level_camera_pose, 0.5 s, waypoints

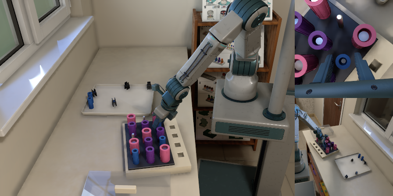R 13 750 994, -33 91 27, 64 0 77, 39. Base. Camera 841, -2 53 85, 100 5 0
R503688498467591527564500577039 B500500500

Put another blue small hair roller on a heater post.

R491674508470592526566500576039
